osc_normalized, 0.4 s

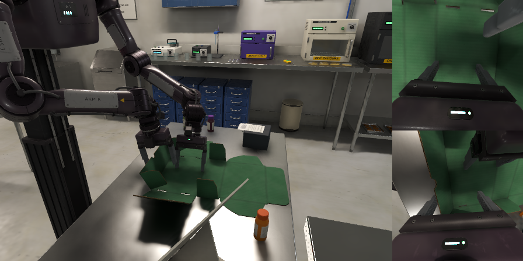R 389 -28 71, 19 1 -98, 98 5 19, 96. L 477 42 18, 1 -38 -93, -100 -3 0, 91. Base. Camera 718 -722 544, -24 87 -42, 96 26 -1

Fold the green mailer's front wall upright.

[0.155, 0.007, -0.179, -0.006, 0.280, -0.003, -0.73, 0.001, 0.002, -0.001, 0.000, 0.000, 0.000, -0.66, 0.000, 0.000, 0.000]
